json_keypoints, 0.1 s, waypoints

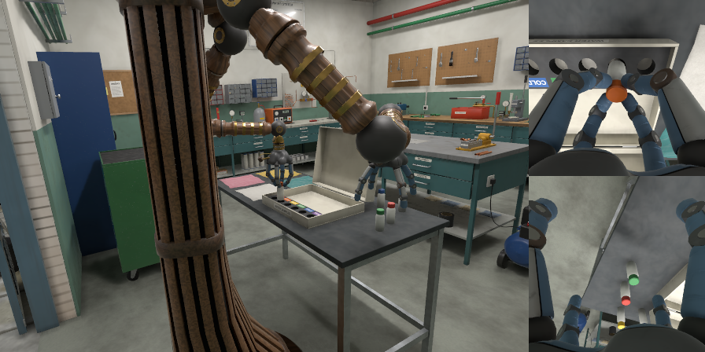R 587 -30 210, 0 0 -100, 0 100 0, 195, tips 0 -110 179, 109 0 179, 0 109 179, -109 0 179. L 306 497 132, 0 0 -100, -90 44 0, 25, tips 0 22 179, 23 0 179, -1 -22 180, -22 0 179. Base. Camera -19 -1036 590, 15 95 -26, 98 -17 -5
{"right": {"points": [586.8, -30.2, 330.3, 586.5, -138.1, 210.5, 586.6, 77.3, 210.2], "thumb": [0.0, -109.6, 178.9], "index": [109.4, 0.0, 179.0], "middle": [0.0, 109.4, 179.0], "ring": [-109.4, 0.0, 179.0]}, "left": {"points": [306.3, 497.4, 252.2, 285.7, 507.0, 132.2, 325.9, 487.5, 132.1], "thumb": [0.0, 22.1, 179.0], "index": [22.9, -0.4, 178.7], "middle": [-0.8, -22.2, 179.5], "ring": [-22.2, -0.2, 178.6]}, "base": [0.0, 0.0, 0.000]}

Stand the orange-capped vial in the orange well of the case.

{"right": {"points": [586.3, -30.5, 330.6, 586.2, -138.3, 210.7, 586.2, 77.1, 210.5]}, "left": {"points": [305.3, 497.0, 247.2, 292.4, 503.9, 127.2, 319.0, 491.0, 127.3], "thumb": [-1.0, 11.1, 173.1], "index": [10.9, -1.1, 172.6], "middle": [-0.5, -5.0, 170.4], "ring": [-13.7, -1.2, 174.5]}}
